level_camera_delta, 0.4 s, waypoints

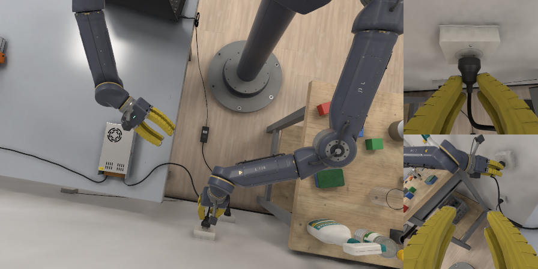R -128 912 91, 72 38 -58, -67 57 -47, 48. L 16 1052 -203, -21 76 -62, -98 -15 15, 18. Camera 1122, 0 99 11, 100 0 0

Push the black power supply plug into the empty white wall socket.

R500500500500500500499 L496499486500501499482
